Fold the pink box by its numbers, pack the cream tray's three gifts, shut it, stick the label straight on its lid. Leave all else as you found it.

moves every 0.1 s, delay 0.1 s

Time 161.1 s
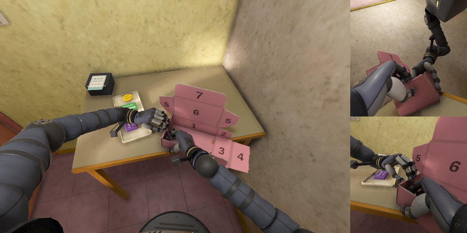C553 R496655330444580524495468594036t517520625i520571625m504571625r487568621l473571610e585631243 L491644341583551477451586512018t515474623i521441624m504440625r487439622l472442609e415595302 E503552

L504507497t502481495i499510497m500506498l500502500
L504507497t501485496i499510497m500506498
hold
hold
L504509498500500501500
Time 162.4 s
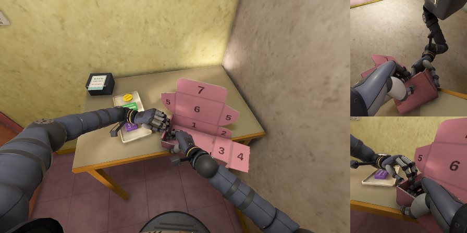C553 R496655331445580524495468594036t517520625i520572625m504571625r487568621l473571610e585631243 L490646342582553477449585514016t515468622i522437626m504436626r487434622l473444609e415595303 E503552

L504514497499500502500t502482494
L503516497t502481494i499517494
L503517498499500502500t502481493m501512495r501506498
Lt502481493i499519493m501513495r501506498
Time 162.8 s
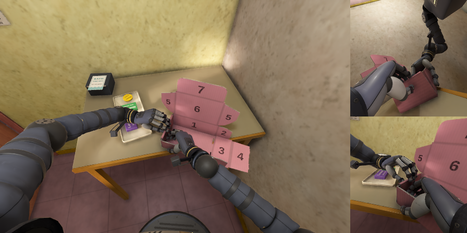C553 R496655331445580524495468594036t517520625i520572625m504571625r487568621l473571610e585631244 L490646342581554477448584514015t516465622i522435626m504434627r487432623l473444609e416595304 E503552

L504516497t502481493i498521493m500514495
Lt502480492r501506498
hold
Lt503479491i500523492m501516494
hold
Lt503477491i499525491r500506498
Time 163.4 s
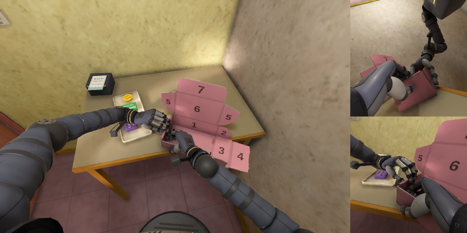C553 R495655331444580524495468594036t516520625i520572625m504571625r487568621l473571610e585631244 L490647342581554477448584514015t516464621i523434627m504433627r488430622l473444609e416595304 E503552

L504515497t503477490m501517494
L504517497499499502500
L504520497
L504520497
L504520497t503478490i497527490r501506498
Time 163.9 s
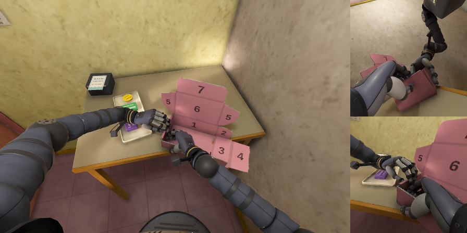C553 R496655331445580524495467594036t516520625i520572625m504571625r487568621l473571610e585631244 L490647343581554478448584514014t516461620i523433627m504433628r487428622l473444609e417596304 E503552

hold
hold
Lt503480491m501519492r500505499
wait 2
R497499504t499506499i501501500m500499500
R498500505t500515497i501496499m500496499
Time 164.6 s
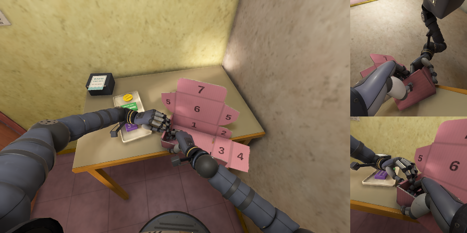C553 R496655331445580524495467594036t516520625i520572625m504571625r487568621l473571610e585631244 L490648342581554478448584515013t516460620i520431627m504432628r487426622l473444609e417596304 E503552

R498500506t501524493i501492498m500494498
Rt501525492i501492498m500495498
R500499509t502524493i500493499m500495499r500497500l500497500
Rt502520495i500497500m500497500l500496500
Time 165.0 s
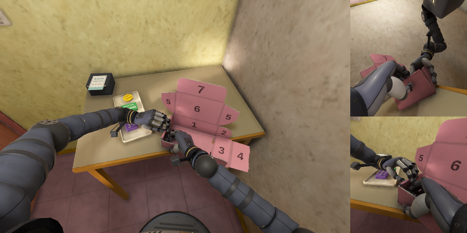C553 R495656331444580523494468595023t515526623i521563623m504565623r487568621l473570610e585631245 L490648343581554478448584515013t515460620i520431627m504432628r487426622l473444609e417596304 E503552

R501498511t500499501i500507502m500505502r500501500l500500499
Ri501508502r500503500l500503500
Rr500503500l500504500
Rt500505500i501506502
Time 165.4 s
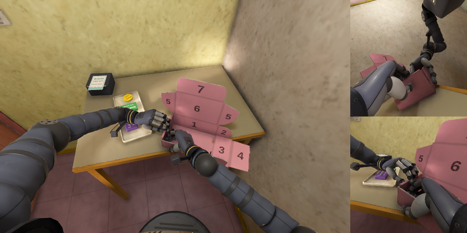C553 R495655332444579524494467594030t515520625i520564624m504568625r487568621l473569609e585631246 L490648343581555478447584515013t515460620i520431627m504432628r487426622l473444609e417596304 E503552

R500502503499500500500t500506500i501507502 L500502503500500500500
Rt500508499i501508502
Ri501508501 Lt503478490i500526491m501516493
Rt499507499i500506501
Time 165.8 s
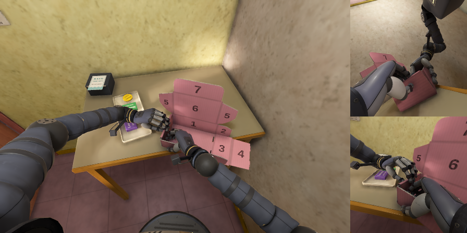C553 R495655331444580523494469595031t516522625i521567625m504569625r487569621l473572609e585631245 L489647343581555478447584515012t516462621i520434626m504435627r487429621l473444609e416595303 E503552

Ri500506501
Rt498507499 L503509499
R500501506502500501500i501506502 L507519496498499501500
R499501508503500501500 L510526493497499501500t503479490m500516493r500504499
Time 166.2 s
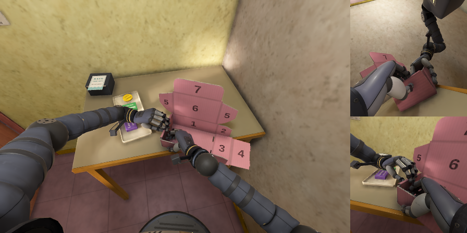C553 R495655331444580523493469595030t516523625i521568625m504569625r487569621l473572609e585630245 L489647343581555478447584515012t516461620i521434627m505434627r487429621l473444609e417595304 E503552

R499501508t498508498 L510525493497500501500
Ri502509501 Lt503483494i499529490r501506499
Rt498509498i502510501
Rt498510498i502511501
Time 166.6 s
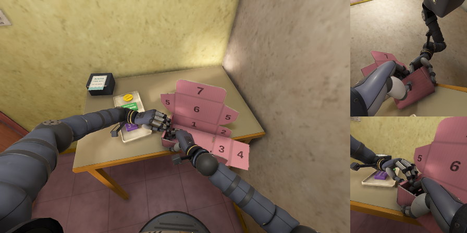C553 R496656333444579524494467594030t516522625i520565625m504569625r487569621l473572609e585631246 L490649343581555478447584514011t515456618i520430627m504431628r487424622l473444609e419597304 E503552

R498500505t497507498i502515501m500503500r500503500l500503500 L509519494498500502500t503486495i500526492m501516495r500506499l500499500
R500499502i502516501 L508514495t502495500i500522494m501513495l500495501
R502498500i503516501 L508508496499500503500t501510505i501510497m500505497r500507499l500491500
R504497498500501501500t497505499i503515501 L507503497500499503500t500518506i501503498m500501498l500490500
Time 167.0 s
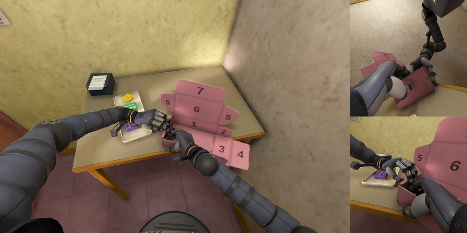C553 R496656331444580524493467594032t516524624i520570625m504572625r487572621l473574609e586630244 L490648343580556477446583514012t515457619i520430627m504430628r487425622l473440610e417595304 E503552

R505495496497502500500t498503500i501506501r500496500l500495500 L506498497500499503500t500519505i500502498m500501497r500507499l500494500
R506492496492504500500t500509499i500495500m500498500r500495500 L503492499501499506500t500516503r500507499l501492501
R506489497488506499500t502518495i499485498m500495499 L501487501501500510500t500505501m500502498r501508499l501491501
R507489496485507498500t503524491i499483496m500493498 L500484502501500514500t500499500r501508499l501489501
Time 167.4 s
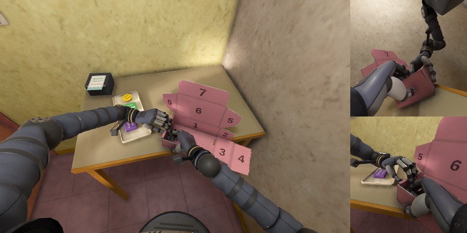C553 R498653329445582519497476597028t515529624i521572625m504571625r487568621l472570609e586630244 L491646342575562479439578514032t515477625i521431625m504430626r487426622l473438608e410589303 E503552

R508489496483507498500t499494501i500501500m500500501r500502500l500502500 L500485502501499516500t500493500i500501500m500502499r501503499l500497501
R507490498488505498500t498486503i500506502m500502501 L500491501501499512500t500493500i501500500m500502499r500502499l500499501
Rt497483504 Lt500494500i500501500m500502499
R501500499t499493501 L500499500t500495500
